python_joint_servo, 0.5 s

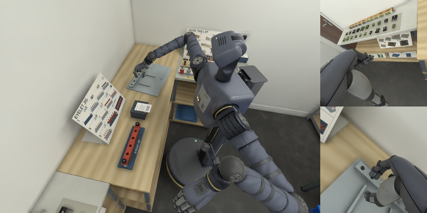R joints 63 99 -82 109 61 -40 46, 434 -538 116, 0 1 -100, 95 -32 0, 36, tips 15 22 125, 24 72 126, 7 73 126, -10 40 66, -22 39 60. L joints 126 111 -89 136 -98 94 -144, 327 442 316, 0 0 -100, -97 -26 0, 96, tips 15 12 123, 21 -106 124, 4 -106 125, -13 -107 122, -28 -104 102. Torso joints 698. Base. Camera 475 560 990, -13 -64 -76, -98 17 2
right.servo_j([1.091, 1.734, -1.437, 1.908, 1.061, -0.701, 0.796])
right.gripper.move(0.036)
right.move_thumb(0.015, 0.022, 0.125)
right.move_index(0.024, 0.072, 0.126)
right.move_middle(0.007, 0.073, 0.126)
right.move_ring(-0.010, 0.040, 0.066)
right.move_little(-0.022, 0.039, 0.060)
left.servo_j([2.194, 1.940, -1.561, 2.367, -1.707, 1.637, -2.510])
left.gripper.move(0.096)
left.move_thumb(0.015, 0.012, 0.123)
left.move_index(0.021, -0.106, 0.124)
left.move_middle(0.004, -0.106, 0.125)
left.move_ring(-0.013, -0.107, 0.122)
left.move_little(-0.028, -0.104, 0.102)
torso.move(0.698)
base.move(0.000, 0.000, 0.000)

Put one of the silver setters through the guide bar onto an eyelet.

right.servo_j([1.046, 1.753, -1.426, 1.569, 1.384, -0.590, 0.455])
right.move_little(-0.021, 0.039, 0.059)
